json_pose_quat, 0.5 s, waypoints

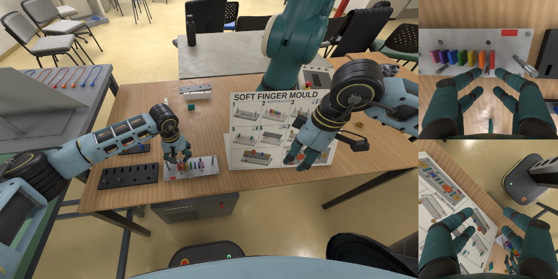R 328 -284 210, 0 0 -100, -72 69 0, 48, tips 19 -32 131, 19 32 131, -19 32 131, -19 -32 131. L 476 63 39, 2 -6 -100, 0 100 -6, 21, tips 19 18 131, 19 -19 131, -19 -16 131, -19 17 131. Base. Camera 127 -11 591, 60 -8 -79, -13 -99 0
{"right": {"position": [0.328, -0.284, 0.210], "rotation": [0.001, 0.392, -0.920, -0.002], "gripper": 0.048, "thumb": [0.019, -0.032, 0.131], "index": [0.019, 0.032, 0.131], "middle": [-0.019, 0.032, 0.131], "ring": [-0.019, -0.032, 0.131]}, "left": {"position": [0.476, 0.063, 0.039], "rotation": [0.011, -0.001, 1.000, -0.029], "gripper": 0.021, "thumb": [0.019, 0.018, 0.131], "index": [0.019, -0.019, 0.131], "middle": [-0.019, -0.016, 0.131], "ring": [-0.019, 0.017, 0.131]}, "base": [0.000, 0.000, 0.000]}

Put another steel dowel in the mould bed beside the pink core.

{"left": {"position": [0.476, 0.066, 0.074], "middle": [-0.019, -0.018, 0.130], "ring": [-0.019, 0.018, 0.131]}}
